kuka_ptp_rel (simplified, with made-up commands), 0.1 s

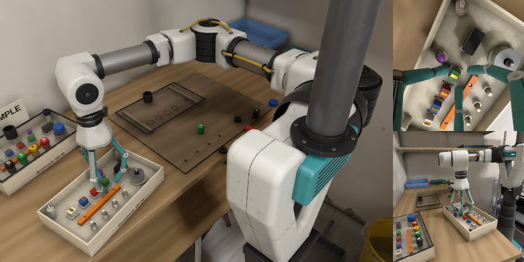R joints 90 10 -89 89 -92 91 68, 456 116 42, -3 0 -100, -98 -19 3, 34, tips 0 -24 200, 20 12 200, -20 12 199. Torso joints 319. Base. Camera -127 376 711, 54 -55 -64, -71 -70 0

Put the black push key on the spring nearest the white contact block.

PTP_REL {A1 0.64, A2 0.89, A3 0.51, A4 0.96, A5 0.65, A6 0.63, A7 0.08}
GRIP(33.6)
